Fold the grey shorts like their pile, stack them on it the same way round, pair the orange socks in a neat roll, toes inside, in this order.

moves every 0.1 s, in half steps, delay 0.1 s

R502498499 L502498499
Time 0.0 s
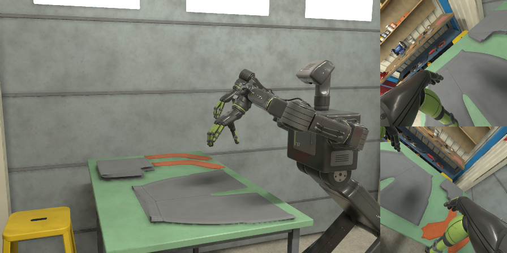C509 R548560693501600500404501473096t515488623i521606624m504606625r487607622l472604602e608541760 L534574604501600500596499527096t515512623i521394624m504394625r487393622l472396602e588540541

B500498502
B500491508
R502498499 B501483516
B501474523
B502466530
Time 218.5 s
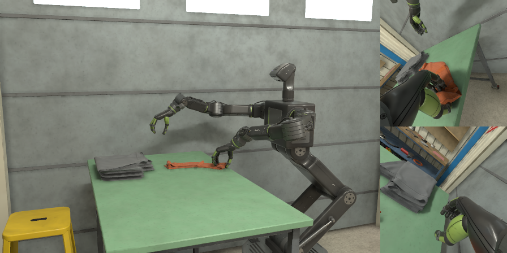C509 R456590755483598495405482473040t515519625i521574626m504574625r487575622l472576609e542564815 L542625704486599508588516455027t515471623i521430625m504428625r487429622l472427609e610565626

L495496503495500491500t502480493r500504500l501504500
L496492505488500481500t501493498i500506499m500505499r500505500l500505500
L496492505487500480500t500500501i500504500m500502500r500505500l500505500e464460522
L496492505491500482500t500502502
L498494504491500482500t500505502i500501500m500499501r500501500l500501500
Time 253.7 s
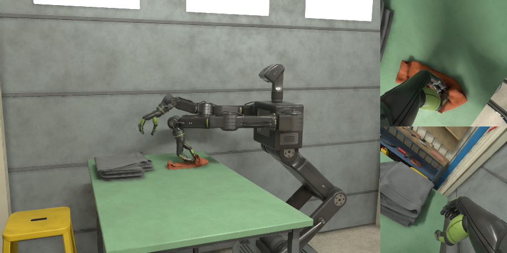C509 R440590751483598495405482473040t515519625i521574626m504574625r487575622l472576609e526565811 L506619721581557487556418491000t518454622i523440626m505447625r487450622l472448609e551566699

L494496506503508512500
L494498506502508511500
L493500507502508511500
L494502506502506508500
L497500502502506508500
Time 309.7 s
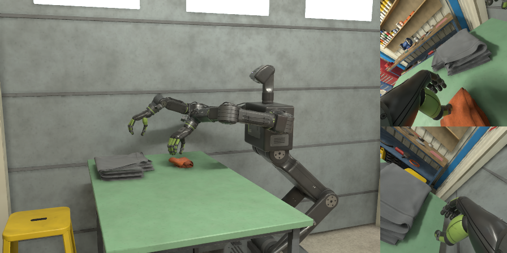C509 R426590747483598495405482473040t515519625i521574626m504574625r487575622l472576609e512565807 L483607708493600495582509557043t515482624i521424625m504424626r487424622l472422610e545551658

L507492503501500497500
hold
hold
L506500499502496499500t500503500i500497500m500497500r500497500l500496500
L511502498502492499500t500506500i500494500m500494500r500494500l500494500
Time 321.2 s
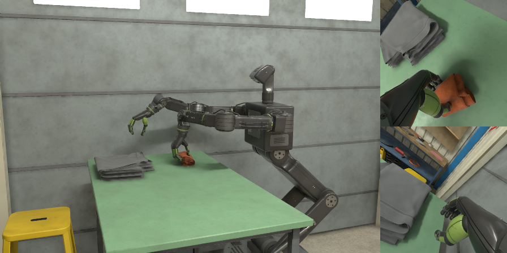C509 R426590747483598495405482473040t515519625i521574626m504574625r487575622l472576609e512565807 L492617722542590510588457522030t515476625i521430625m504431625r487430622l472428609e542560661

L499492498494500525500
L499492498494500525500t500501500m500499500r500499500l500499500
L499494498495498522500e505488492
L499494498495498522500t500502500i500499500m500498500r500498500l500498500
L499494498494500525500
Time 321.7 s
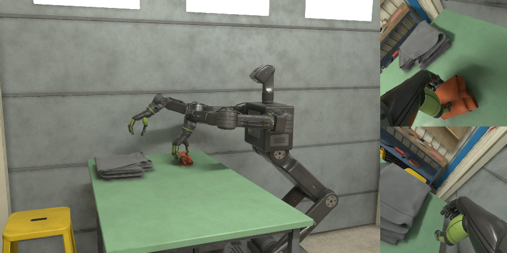C509 R426590747483598495405482473040t515519625i521574626m504574625r487575622l472576609e512565807 L490617721520598505595479525032t515477625i521429625m504429625r487429622l472427609e544557658

L499494498494500525500t500502500i500498500m500498500r500498500l500498500
L502494499494500525500
L502494499494500525500t500502500i500498500m500498500r500498500l500498500
L501494497493500523500
L501494497495500522500e501490502
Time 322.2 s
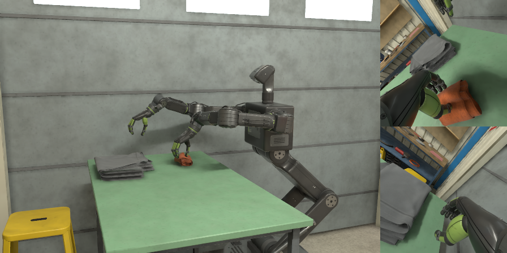C509 R426590747483598495405482473040t515519625i521574626m504574625r487575622l472576609e512565807 L489616721497600499597503525038t515480625i521427625m504426625r487426622l472424609e544556657

L500496500497500514500
L503498501
hold
hold
hold
hold
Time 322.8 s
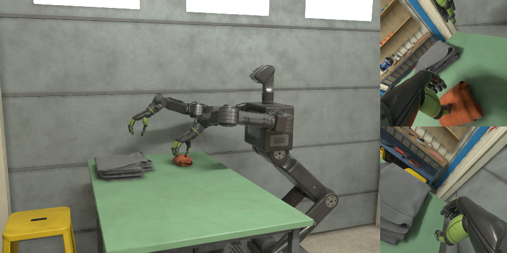C509 R426590747483598495405482473040t515519625i521574626m504574625r487575622l472576609e512565806 L488615721489599497596511525039t515480625i521426625m504426625r487425622l472423609e544555657

hold
L502496499t500501500i500499500
L502494499500502500500m500499500r500499500l500499500
L502490499500504500500i500499500
L502490499500504500500t500502500i500498500m500498500r500498500l500498500
L502488499500504500500
L503488501500504500500t500502500i500498500m500498500r500498500l500498500
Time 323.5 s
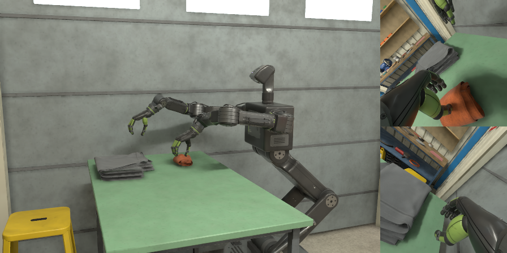C509 R426590747483598495405482473040t515519625i521574626m504574625r487575622l472576609e512565806 L488613721489599497597511522043t514482625i521424625m504424625r487424622l472422609e545554656

L504488500500504500500
L504488500500506500500t501502500i500498500m500498500r500498500l500498500
L502488499500506500500
L502488499500508500500t500505500i500495500m500495500r500495500l500495500
L503486498500518500500m500496500l500496500
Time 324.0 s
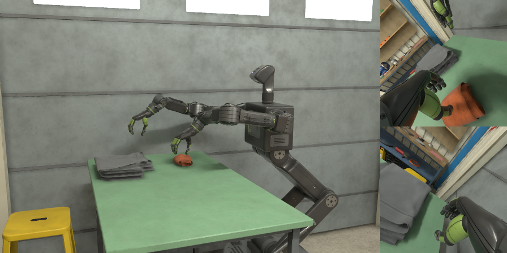C509 R426590747483598495405482473040t515519625i521574626m504574625r487575622l472576609e512565806 L488611721489599498598511517049t515485625i521421625m504421626r487420622l472418609e546552655

L505486497500530500500t500505500i500496500m500496500r500495500l500496500
L505486497500534500500t500505500i500496500m500496500r500495500l500496500
L504486500502536499500t500505500i500495500m500495500r500495500l500496500
L504488500502534499500t500506500i500494500m500494500r500495500l500495499
L505490497500534500500t500505500i500495500m500495500r500496500l501498500
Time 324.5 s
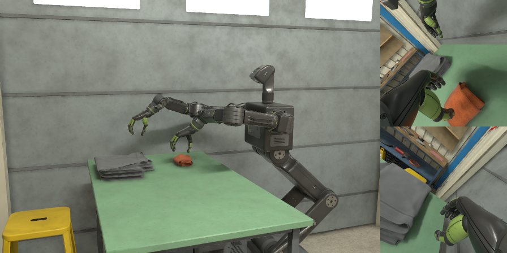C509 R426590747483598495405482473040t515519625i521574626m504574625r487575622l472576609e512565806 L489608721490599501599510486065t515493625i521413625m504413625r487412622l472411609e550553646

L505490497499532498500t500506500i500495500m500495500r500495500l501497499e515494479
L506488499499530498500t500506500i500494500m500494500r500494499l500495498
L505488497500528500500
L503490498500524500500t500505500i500496500m500495500r500495500l499493497
L504492500500522500500
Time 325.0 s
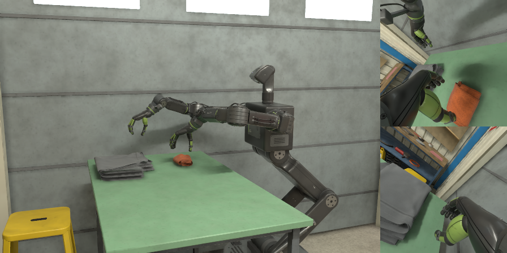C509 R426590747483598495405482473040t515519625i521574626m504574625r487575622l472576609e512565806 L490605720492600503591509460082t515502625i521405626m504405626r487404621l473407608e554552642

L504494500500518500500
L504496500502510499500
hold
L502498499500500500500
L502498499
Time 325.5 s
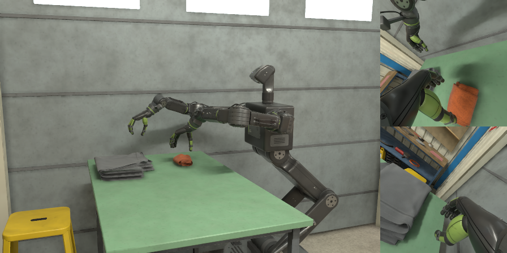C509 R426590747483598495405482473040t515519625i521574626m504574625r487575622l472576609e512565806 L490605720492600504587509452085t515504625i521403626m504403626r487402622l473405607e555553640

hold
Lt500504499i500494498m500498499
Lt499514496i500483493m500489496r500494498l499495498
Lt499524490i500474487m500480492r501485494l499489494
Lt501525486i500476486m500474487r500474487l498481488
Lt499518487i500484488r500475486l498477481
Lt500509491m500488492
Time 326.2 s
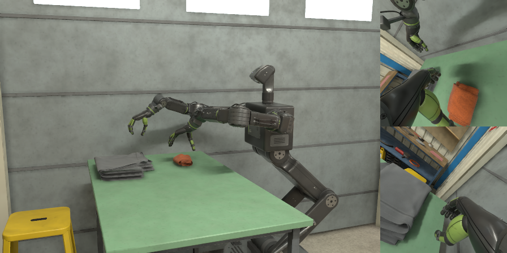C509 R426590747483598495405482473040t515519625i521574626m504574625r487575622l472576609e512565806 L490605720492600504587509452096t515529614i521375611m504378615r487381612l471390598e555553640

Lt501504495m500494495r500493494l499491491
Lt501501498
L502498499500502500500t501501499l499496495
L503500501500508500500
L504502502499516498500
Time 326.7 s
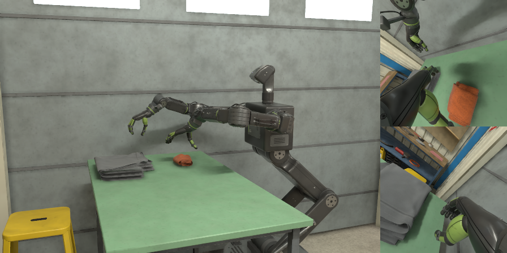C509 R426590747483598495405482473040t515519625i521574626m504574625r487575622l472576609e512565806 L490605720492600504586509451096t515536606i521370607m503370608r487370604l470377586e555553640

L502504503497522499500
L502504503497526499500
L502506503496528498500
L502506503496530498500
L503506505498532497500
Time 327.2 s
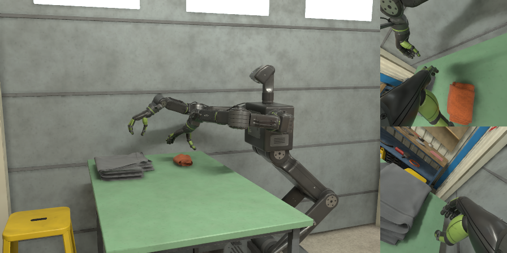C509 R426590747483598495405482473040t515519625i521574626m504574625r487575622l472576609e512565806 L491606721495600503573506432096t515537606i521370607m503370608r487370604l470377586e554556641

L505508504498534497500
L504508502496536498500e488520512
L502510503496538498500e488518515
L502508503496536498500
L503510501496532498500
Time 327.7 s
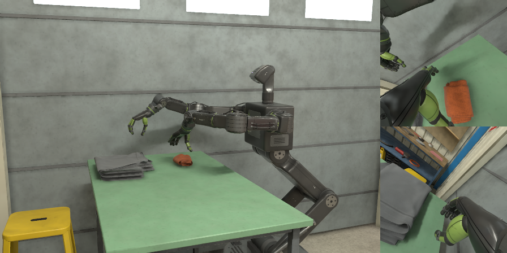C509 R426590747483598495405482473040t515519625i521574626m504574625r487575622l472576609e512565806 L491609722499600501546502411096t515537606i521370607m503370608r487370604l470377586e551561644

L503510501497524499500
L503510501500514500500
L503508501500508500500
L502508499500506500500
L502508499500508500500
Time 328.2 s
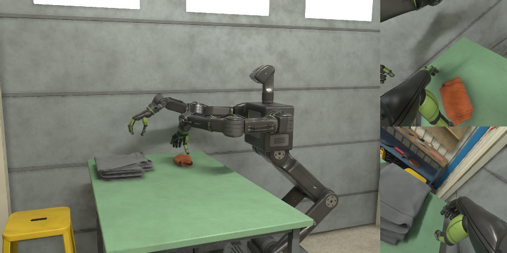C509 R426590747483598495405482473040t515519625i521574626m504574625r487575622l472576609e512565807 L491612723500600500530500405096t515537606i521370607m503370608r487370604l470377586e549565646

L503508501498508501500
L503508501498506501500
L502508499500506500500
L502508499500506500500
L503506501500506500500
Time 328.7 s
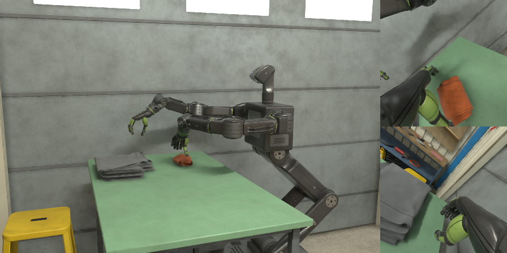C509 R426590747483598495405482473040t515519625i521574626m504574625r487575622l472576609e512565807 L491615723500600500524500403096t515537606i521370607m503370608r487370604l470377586e549567647

L503504501500506500500
L503504501
hold
hold
hold
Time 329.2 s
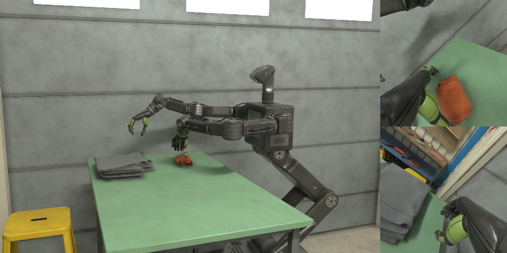C509 R426590747483598495405482473040t515519625i521574626m504574625r487575622l472576609e512565807 L491616723500600500521500402096t515537606i521370607m503370608r487370604l470377586e548568647

L502506499t500498501i500501501r500501502l500500499
L502514499500502500500t500497503i500502502m501501501r500504504l500501501
L502520499t500499501i500500501l500501501
L502520499t500498502i500501501r500504504l500501501
L502518499t500497504i500504504m500505504
L503516501t500496504i500505504r500504503l501501501
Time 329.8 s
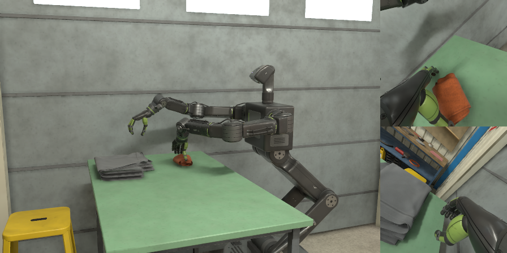C509 R426590747483598495405482473040t515519625i521574626m504574625r487575622l472576609e512565807 L491621723500600500520500402096t515534609i521372608m504371609r487374609l471381590e548571648

L503512501t500496503i500505504m500505504
L502510499i500501500m500499500
L502504499i500502501m499500500
Li500502502m500503502
Lt500501500i500499500m500501501r500503503l500502502
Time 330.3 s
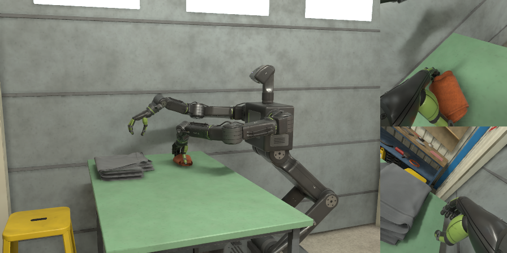C509 R426590747483598495405482473040t515519625i521574626m504574625r487575622l472576609e512565807 L491624723500600500520500402096t515529613i521377612m504375613r487377611l472382591e548573648

Lt500498501i500501500m500501500
Lt500497502i500504503m500504503
hold
hold
Li501500500m500499500r500503502l500502502
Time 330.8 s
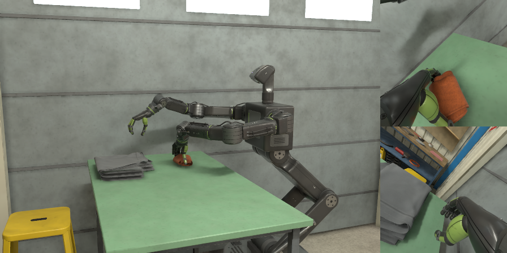C509 R426590747483598495405482473040t515519625i521574626m504574625r487575622l472576609e512565807 L491624723500600500520500402096t516526615i521381616m504380617r487380614l472384593e548573648

Lt500498501i500502501m500501501r500505503l500505504
Lt500499501i500500501m500501501r500499499l500500499
Lt500498501i500502501r500503502l500503502
Lt500500501i500503502m500503502r500501500l500499500
L502496499t500497502i500502501m500501500r500505503l500503503
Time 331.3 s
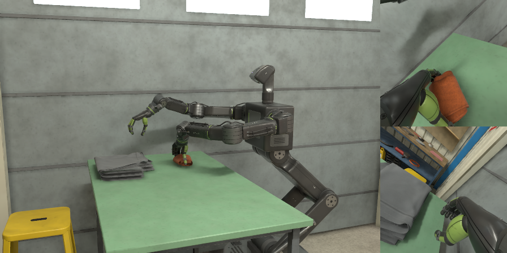C509 R426590747483598495405482473040t515519625i521574626m504574625r487575622l472576609e512565807 L491624723500600500520500402096t515524616i521383617m504381618r487384616l472388596e548573648

Lt500496502i500503502m500501501l500503503
Lt500498501i500504502m500504503r500501501l500502501
L503496501t500498500i500501500m500500501r500502501l500502501
L503494501t500496502i500502501m500501500r500502501l500502501
L503494501t500495502r500503502
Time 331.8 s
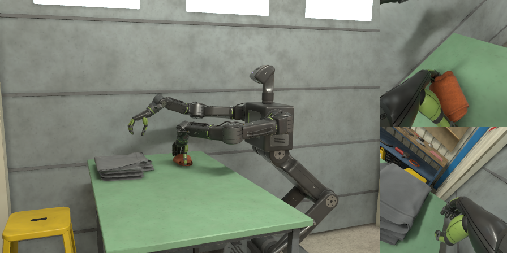C509 R426590747483598495405482473040t515519625i521574626m504574625r487575622l472576609e512565807 L491624723500600500520500402096t515520618i521387619m504384620r487388618l472393601e548573648

Lm500501500
L502496499t500497501i500502501m500502501r500502501l499498499
L502496499
Li500502501l500499499
L503496501t500499501m500501501r500501501
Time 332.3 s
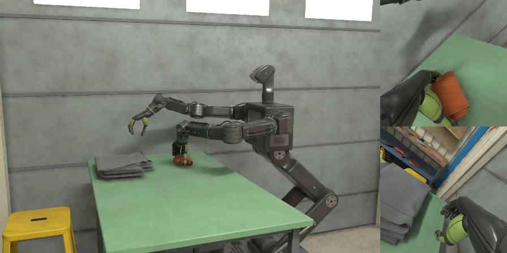C509 R426590747483598495405482473040t515519625i521574626m504574625r487575622l472576609e512565807 L491623723500600500520500402096t515515620i521389621m504386621r488391620l472394601e548572648

hold
L502496499t500498501i500501501m500501501r500502501l500500501
L502496499i500502501m500502501l500501501
Lt500498501m500502501r500502501
L503496501t500498501i500502501m500502501r500502500l500502501
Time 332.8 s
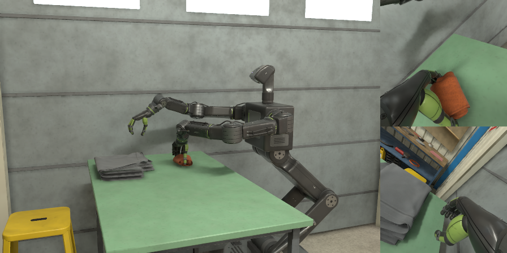C509 R426590747483598495405482473040t515519625i521574626m504574625r487575622l472576609e512565807 L491622723500600500520500402096t515513622i521392622m504388622r488392621l472395602e548572648

hold
Lm500501501r500501500
L503498498t500498501i500502501m500501501r500501500
Lm500502501l499498499
L502498499t500493503i500507503m500507502r500507500l499502501
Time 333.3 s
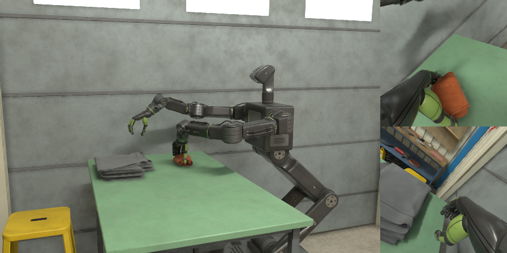C509 R426590747483598495405482473040t515519625i521574626m504574625r487575622l472576609e512565807 L491622723500600500520500402096t515511623i521394623m504390623r488395621l473399604e548572648

hold
hold
Lt500496501i500503501m500504501r500503500l500501500
Lt500498500
Lt500499500i500501500m500501500l499498499
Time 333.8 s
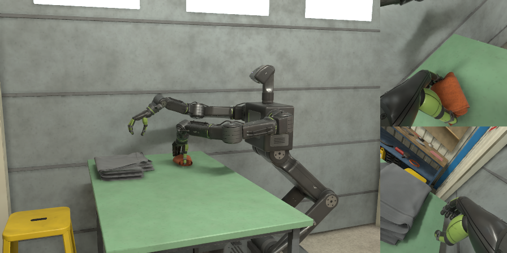C509 R426590747483598495405482473040t515519625i521574626m504574625r487575622l472576609e512565807 L491622723500600500520500402089t515504625i521401626m504398626r488402621l473405607e548572648

Lt500503499i500498499m500499499r500497500l499494497e500492500
L503498501501498502500t500510497i500492497m500494498r500491499l499491496
Lt500511497i500488496m500493499r500489499l499487493
L502500499500500500500r500492499l499491495
hold
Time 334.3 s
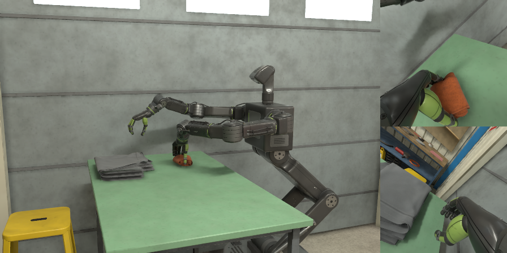C509 R426590747483598495405482473040t515519625i521574626m504574625r487575622l472576609e512565806 L491622723500600500521500402096t515513623i521397625m504393624r488393621l472396602e548571647

Ll500497498
hold
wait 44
Lt500504498i501491496m500496498r500496498l500496497
hold
Lm500497498
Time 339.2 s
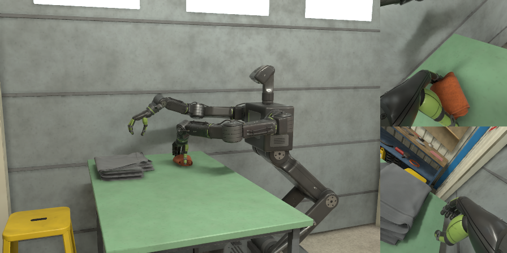C509 R426590747483598495405482473040t515519625i521574626m504574625r487575622l472576609e512565806 L491623723500600500521500402096t515517621i521391623m504389623r488389619l473392600e548571648

Lt500501499
hold
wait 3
Lt500503498i500493496m500497498r500497498l499496497
hold
Li500494496m500497498
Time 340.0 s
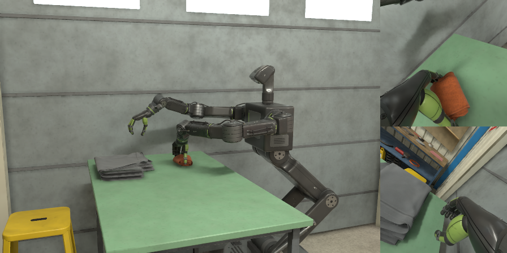C509 R426590747483598495405482473040t515519625i521574626m504574625r487575622l472576609e512565806 L491623723500600500521500402096t515520619i521387621m504386621r488385617l472390598e548571648

Li500496497r500499499l500497498
Li500496497
Li500496497
Li500496497
Li500496497
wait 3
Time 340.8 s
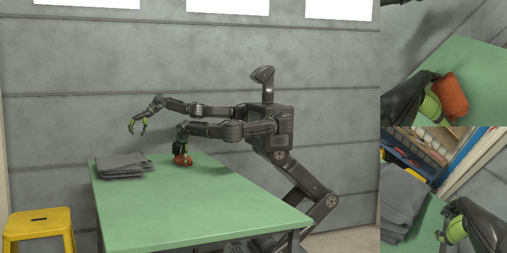C509 R426590747483598495405482473040t515519625i521574626m504574625r487575622l472576609e512565806 L491623723500600500521500402096t516521618i521386621m504384620r487384616l472387596e548571648

hold
Lt500503498i500496496m500497498r500497498l500497497
Lt497504498
L502492499t498504497i500493494m500496497r500496497l499496496
L503484501t499503498i500496497r500497498
L503476501t502502499
L503466498t501501499
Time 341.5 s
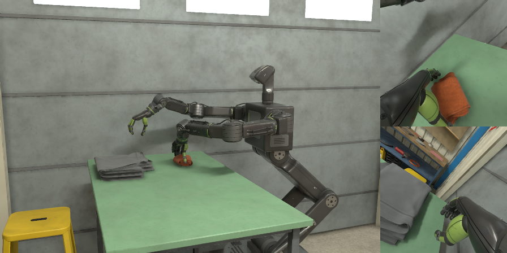C509 R426590747483598495405482473040t515519625i521574626m504574625r487575622l472576609e512565806 L491621723500600500521500402096t514526615i521379615m504379616r487379613l471383592e548570648

L503456498
L503446501
L503442501
L502444499
L502450499
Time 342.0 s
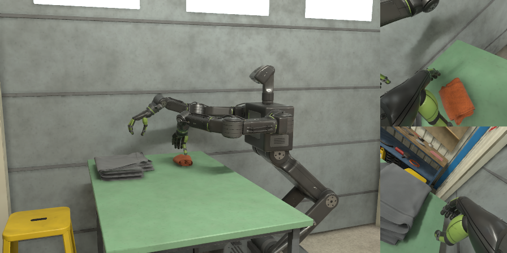C509 R426590747483598495405482473040t515519625i521574626m504574625r487575622l472576609e512565806 L491608723500600500520500402096t515526614i521379615m504379616r487379613l471382591e548564648

L503462501e497476507
L503472501
hold
hold
L502498499
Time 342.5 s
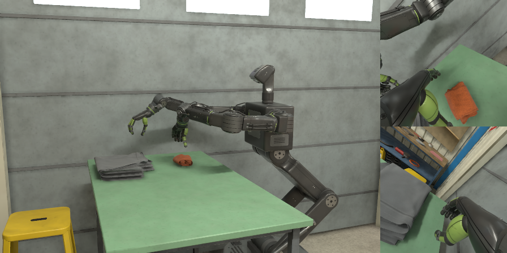C509 R426590747483598495405482473040t515519625i521574626m504574625r487575622l472576609e512565807 L491601723500600500521500402096t515526614i521379615m504379616r487379613l471382591e548560648

hold
R504496500t500499500i500502500m500502500r500502500l500502500 L504496495t500501500
R507494500 L507494489500498500500
R510492501t500497500i500503500m500503500r500503500l501503500 L511492484500496500500t500501499i500500499m500499499r500499499
R512490500 L514490480500494500500
R512490500t501496500i500503500m500503500r500503500l500504500 L513490476500494500500t500502499i500499499m500498499r500499499l500499499
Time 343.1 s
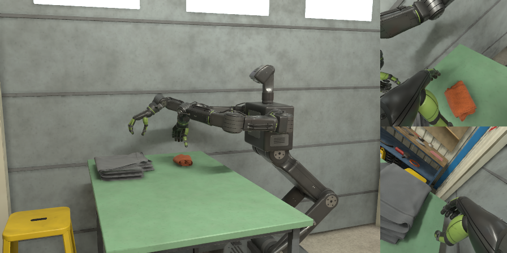C509 R427589747483598495405482473044t514517625i521577626m504577625r487577622l473579609e513565808 L493600721500600500522500403096t515526615i521380615m504379616r487378612l471382591e550560645

R513492502 L513490476500494500500
R514492501t500496500i500504500m500504500r500504500l500504500 L515490474500494500500t501502499i500498499m500499499r500499499l500499499
R514490501 L517488471500494500500r500499499
R514488501t500495500i500505500m500505500r500505500l500504500 L518486468500494500500t500502499i500498499m500499499r500498499l500499499
R515488502 L518486468500494500500t500501499
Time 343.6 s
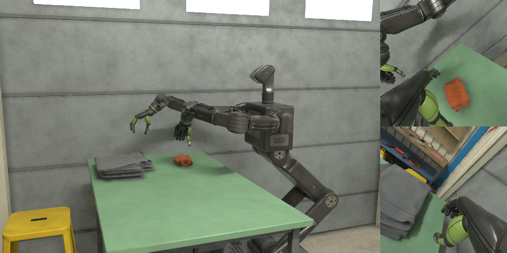C509 R430587747483598495405482473054t515512625i521581626m504582625r487582622l472585610e513565810 L496597713500600500528500404096t515529613i521377613m504377614r487377611l471381590e556559638

R517488501t500494500i500505500m500505500r500505500l500505499 L518488468500494500500t500501499i500499499m500498499r500498499l500498499
R517488501 L518488468500492500500i500499499e523490476
R517488501t500495500i500505500m500505500r500505500 L519486465500492500500t500501499i500498499m500498499r500498498l500499499
R517488501 L520486464500492500500i500499499m500499499
R517488501t500495500i500506500m500505500r500505500l500503499 L521486466500492500500t500502498i500499498m500499498l499498497
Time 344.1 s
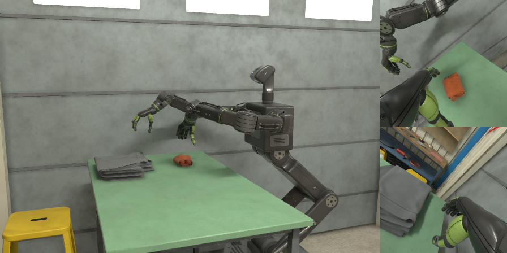C509 R434585748483598495405482473069t515505625i521589626m504589625r487589622l472590609e514564813 L501594704500600500535500406096t515531611i521375612m504375613r487374609l471380589e563557630

R517488501m500504500r500504500 L519486465500492500500t500501499m500499499
R517488504t500494500i500505500m500505500r500505500l500505498 L519486465500492500500t500501499i500498499m500498499r500499499l499498497
R515488502m500504500 L520486467500494500500
R517488501t500495500i499505500m500505500r500505500l500505498 L520486467499494498500t500501499i500498499m500498499r500498498
R517488501l500503499 L518486468499492498500t500501499m500499499l499497496
